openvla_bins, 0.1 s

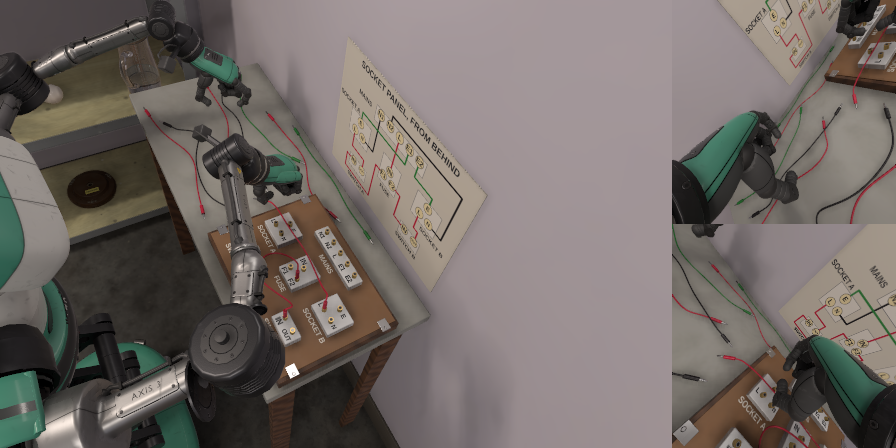R -122 -59 975, -4 60 80, 68 -57 46, 5, tips 18 32 107, 18 62 108, 6 43 74, -10 40 66, -22 39 60. L -256 -273 1089, -10 57 81, -99 -1 -12, 37, tips 15 -11 112, 15 -82 113, 6 -44 74, -10 -40 66, -22 -39 59. Base. Camera 900, 10 -57 -82

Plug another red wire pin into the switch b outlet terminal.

121 128 143 126 126 117 15 128 128 128 128 128 128 128 128 128 128 128 128 128 128 128 128 128 128 128 128 128 98 128 128 128 128 128 128 128 128 128 128 128 128 128 128 128 128 128 128
